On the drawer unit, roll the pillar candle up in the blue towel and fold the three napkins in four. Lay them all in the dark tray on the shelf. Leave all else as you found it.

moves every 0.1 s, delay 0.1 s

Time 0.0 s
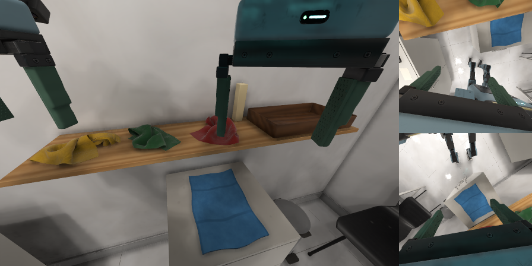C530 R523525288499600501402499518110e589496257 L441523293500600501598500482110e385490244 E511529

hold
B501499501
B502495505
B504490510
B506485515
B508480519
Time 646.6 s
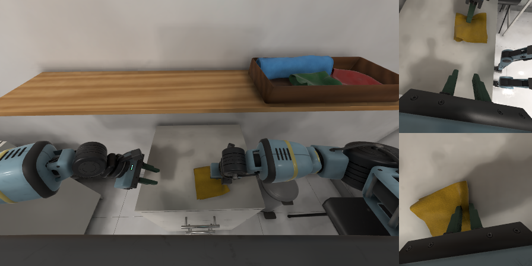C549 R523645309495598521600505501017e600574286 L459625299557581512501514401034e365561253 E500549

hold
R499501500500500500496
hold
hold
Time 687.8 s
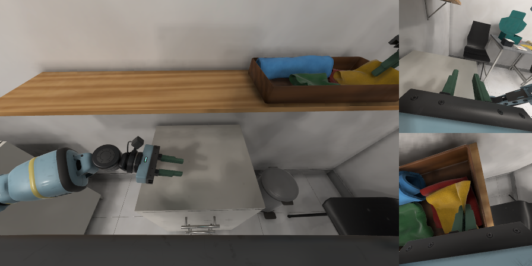C549 R646554358498597524600502501002e616525279 L486606300595531503502504400034e371575255 E500549

hold
hold
R492492499
R485484499499500500500
R482481498
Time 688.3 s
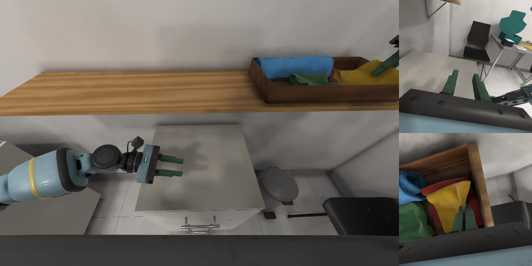C549 R645553358498597524600502501002e617524278 L486606299595531503502504400034e371575255 E500549

R481481498499500500500
R482480497499500500500
R482480497
R482479498
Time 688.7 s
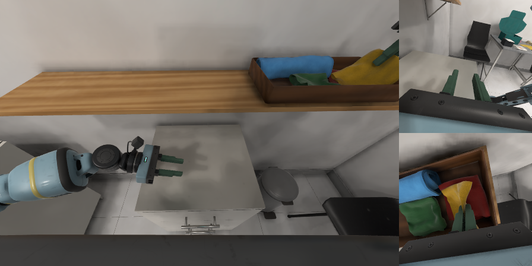C549 R636543357498597523600502501002e616520277 L486606300595531503502504400034e371576255 E500549

R482480498
R484482497
R486486497
R488487497
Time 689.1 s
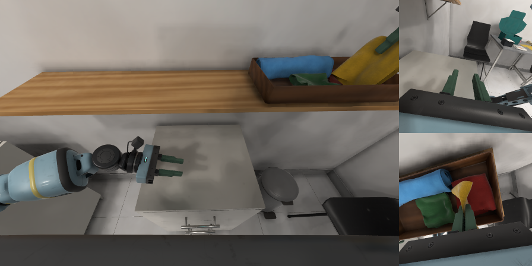C549 R629535356498597523600502501002e615517277 L486606300595531503502504400034e371576255 E500549

R488488497
R488492498
R488496498
R489498498
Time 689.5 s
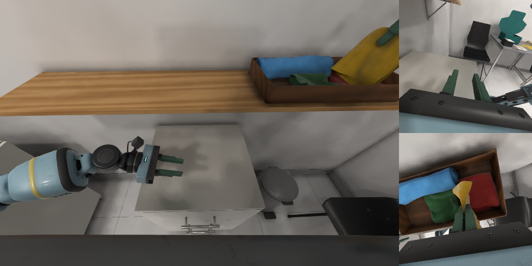C549 R623531355498597523600502501002e615516276 L486606300595531503502504400034e371576255 E500549

R489499499
R489499499
R489499499e502497496
R493499499e501497498
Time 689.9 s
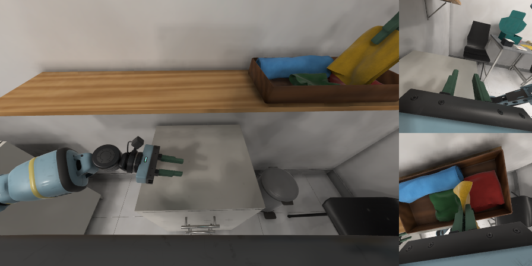C549 R619530355498597523600502501002e615516276 L486606300595531503502504400034e371576255 E500549

hold
hold
hold
R500500500
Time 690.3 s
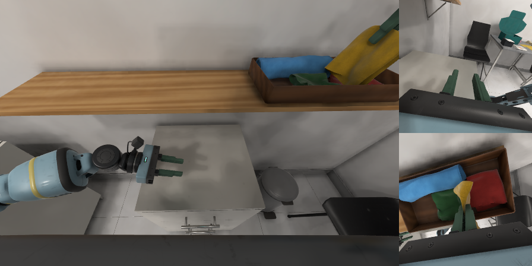C549 R617530354498597523600502501002e616515275 L486606300595531503502504400034e371575255 E500549

hold
hold
hold
hold
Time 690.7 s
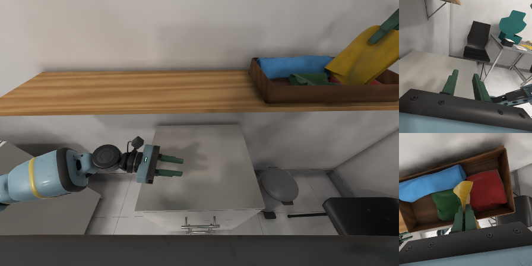C549 R617530354498597523600502501002e616515275 L486606300595531503502504400034e371575255 E500549

hold
R500500500500500499500
hold
hold
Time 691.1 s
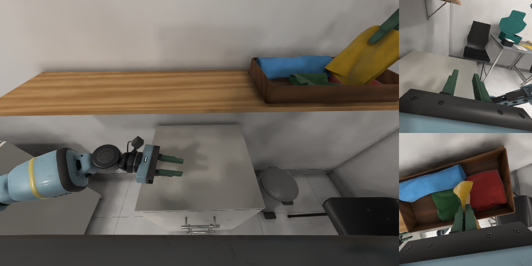C549 R617530354498597523600502501002e616515275 L486606300595531503502504400034e371575255 E500549

hold
hold
hold
R501506500
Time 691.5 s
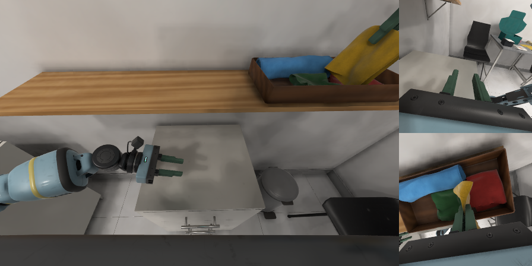C549 R617530354498597523600501501002e616515275 L486606300595531503502504400034e371575255 E500549

R502512501
R505514502499500500500
R507514503498500500500
R510514503
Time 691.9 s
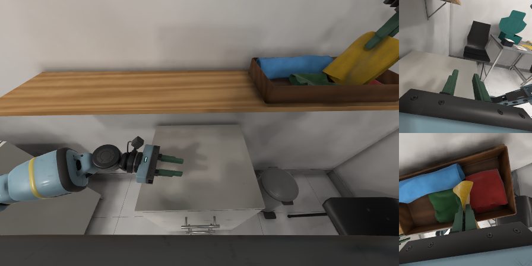C549 R618534355498598522600501501002e617517275 L486606300595531503502504400034e371575255 E500549

R512513503
R513511502
R512510501
R510509502
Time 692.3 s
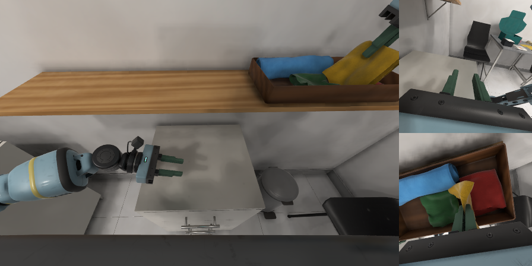C549 R623540356498598521600502501002e618520276 L486606300595531503502504400034e371575255 E500549

R510509502
R511509502
R512510502500500500500
R513511502
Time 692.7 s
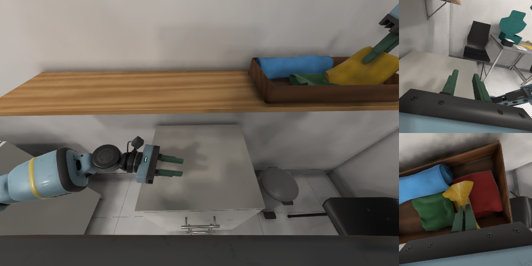C549 R628544357498598521600501501002e619521276 L486606300595531503502504400034e371575255 E500549

R513511502
R508506501
hold
hold
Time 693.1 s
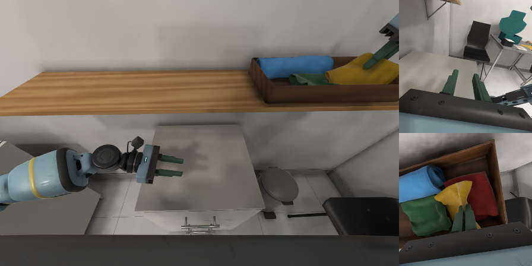C549 R633548357498598521600502501002e619523276 L486606300595531503502504400034e371575255 E500549

hold
hold
hold
R505504501
R509509501
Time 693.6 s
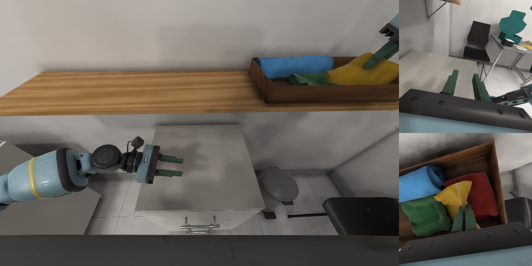C549 R633548357498598521600501501002e618523276 L486606300595531503502504400034e371575255 E500549

R511511501
R512510501
R511508501501500500500
R509507502
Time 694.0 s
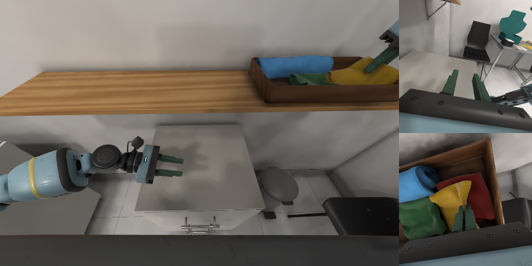C549 R638552358498598521600502501002e619525277 L486606300595531503502504400034e371575255 E500549

R509506502501500500500
R508506501501500500500
R505504501
hold
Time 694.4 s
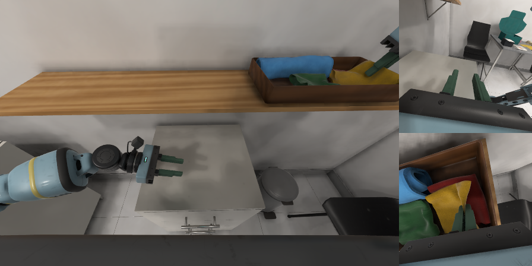C549 R641554358498598522600502501002e619526277 L486606300595531503502504400034e371575255 E500549

hold
hold
hold
R500500500500500500513
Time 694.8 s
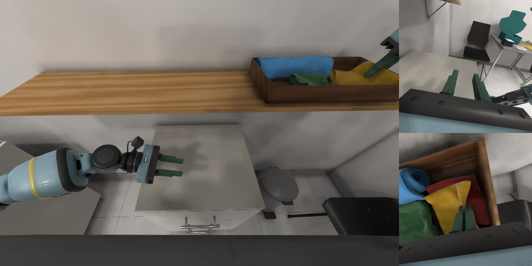C549 R641555359498597522600502501002e619526277 L486606300595531503502504400034e371575255 E500549

hold
hold
hold
R500500500500500500515
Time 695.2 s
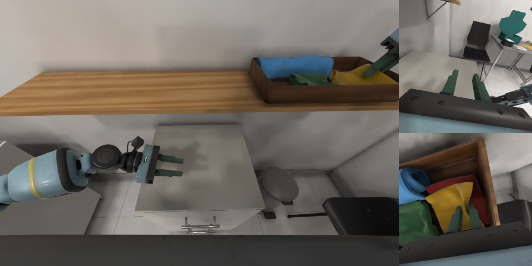C549 R641555359498597522600502501015e619526277 L486606300595531503502504400034e371575255 E500549

R500499500
hold
hold
R501500500500500500516
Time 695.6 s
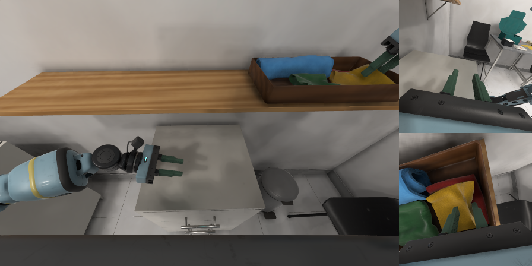C549 R641555359498597522600502501030e619526277 L486606300595531503502504400034e371575255 E500549

hold
hold
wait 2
R500499500
R500495499501500500500
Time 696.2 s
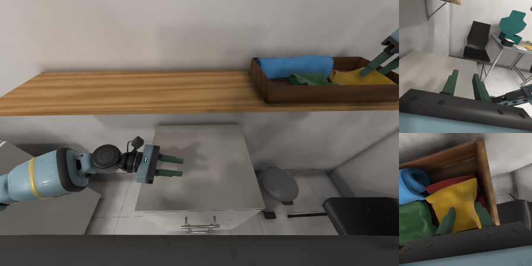C549 R642555359498597522600502501046e618525277 L486606300595531503502504400034e371575255 E500549

R500490499
R501487499502500500500
R500487500503500500500
R500486499
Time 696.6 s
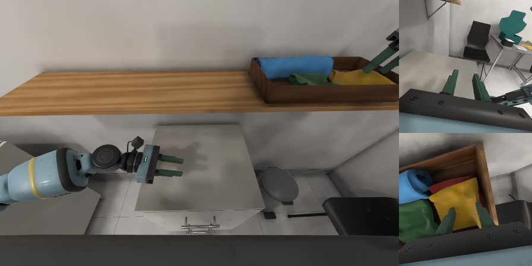C549 R642550358498597525600502501046e619524276 L486606300595531503502504400034e371575255 E500549

R497484498502500499500
R494483498502500499500
R494482497502500499500
R491482496502500499500
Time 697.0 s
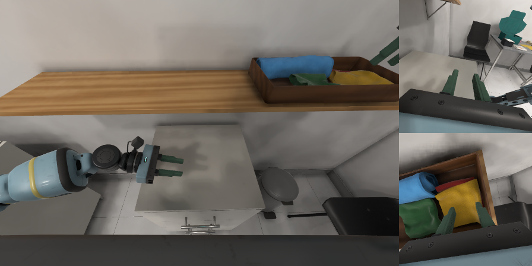C549 R641544358499596527600501501046e619522275 L486606300595531503502504400034e371575255 E500549

R486481495
R483480494
R481480494
R485485496
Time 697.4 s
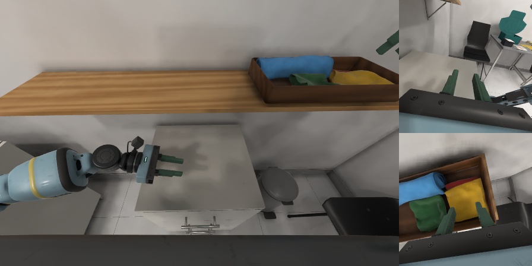C549 R635536356500596529600500501046e620519273 L486606300595531503502504400034e371575255 E500549

R493493498
hold
hold
R500500500
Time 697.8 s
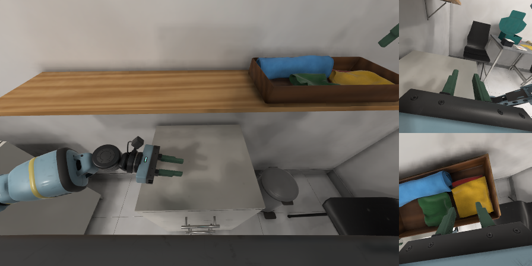C549 R631532354500596529600500501046e620517272 L486606300595531503502504400034e371575255 E500549

R492500498500500500510
R479499495
R471498492500500500518
R468498492
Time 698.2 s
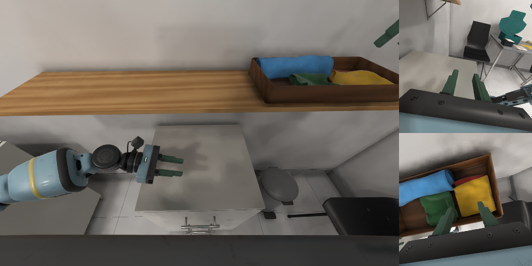C549 R627532354500596529600500501056e621518271 L486606300595531503502504400034e371575255 E500549

R467499492500500500510
R467499492
R467499490499500500511e501497498
R464501488
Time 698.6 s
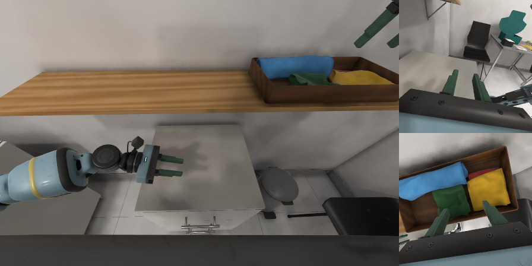C549 R613531350500595530600500501077e624519269 L486606300595531503502504400034e371575255 E500549

R462502487499500500511
R462502486
R462502486499499501511
R462502487
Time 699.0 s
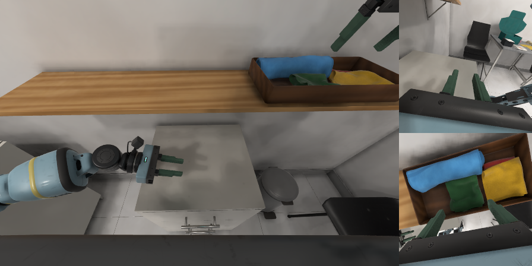C549 R597531345500596529600499501099e624519269 L486606300595531503502504400034e371575255 E500549

R471502490499500500500
R486501495
R497500499
hold
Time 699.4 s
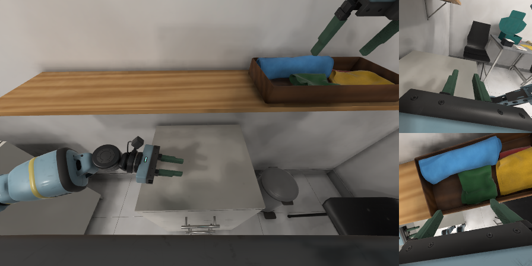C549 R585532340500596528600500501110e623519271 L486606300595531503502504400034e371575255 E500549

hold
hold
R496500486 L495499499500500500518
R493500471 L490498497500501500538
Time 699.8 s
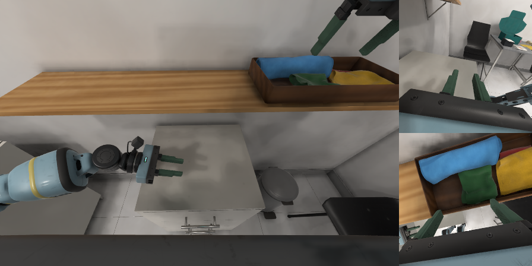C549 R585532340500596528600500501110e622519271 L486606300595531503502504400034e371575255 E500549

R492500464501500500500e515501482 L488497496e493493493
R492500464 L489497496500500500536
R492500465501500500500 L489497498
R492501466501500500500 L488498498500500500526
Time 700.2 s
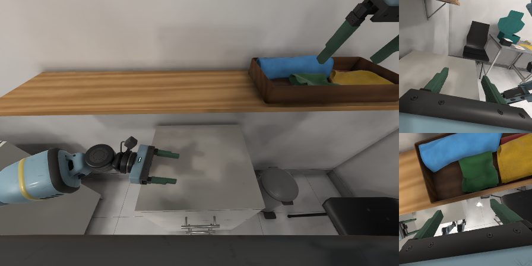C549 R582532327500596529600500501110e628519264 L481605298595531502501504400084e368573252 E500549

R492500466 L488497497
R492500467500500500500 L490497497
R495500479500500500500 L494498498
hold
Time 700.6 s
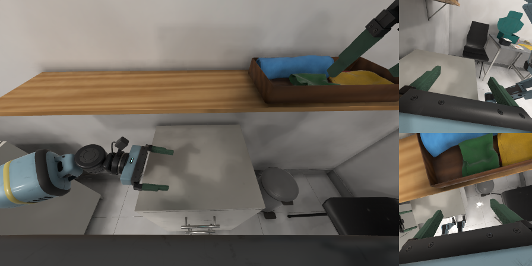C549 R578532312500595531600500501110e632520258 L476604297595531502501504400110e366571248 E500549

hold
hold
hold
hold
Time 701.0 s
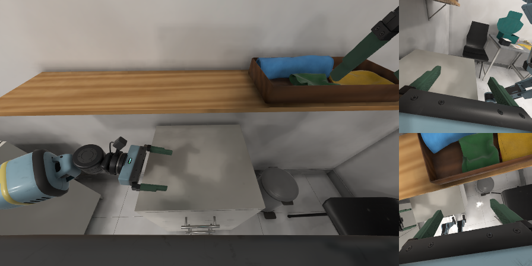C549 R578532310500595531600500501110e633520258 L476604297595531502501504400110e365571248 E500549

hold
hold
hold
hold
